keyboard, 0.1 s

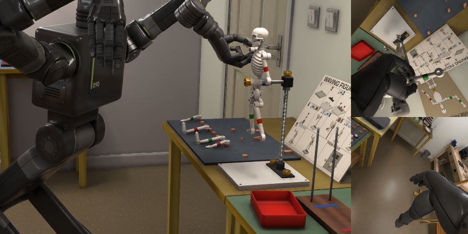R -124 190 1205, 0 100 0, 9 0 -100, 96, tips 15 -12 123, 21 106 124, 4 106 125, -13 107 122, -28 104 102. L 231 233 1722, 98 3 22, 2 -100 6, 18, tips 16 -30 124, 24 -62 125, 6 -64 124, -10 -43 56, -22 -42 51. Base. Camera 617, 1 25 97, 100 -3 0

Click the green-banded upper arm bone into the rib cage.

L> a1 z4 thumb 0 2 0 index 0 -3 0
